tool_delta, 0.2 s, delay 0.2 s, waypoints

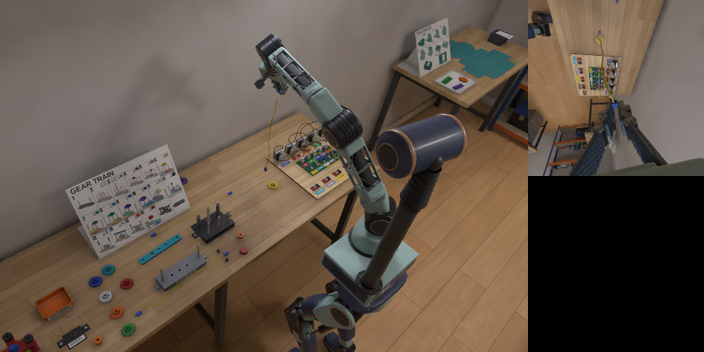R 146 850 1320, 25 83 50, -89 0 46, 11. Base. Camera 1384, 7 71 70, 100 -9 0

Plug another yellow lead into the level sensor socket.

R498501501500500499490 B462520500
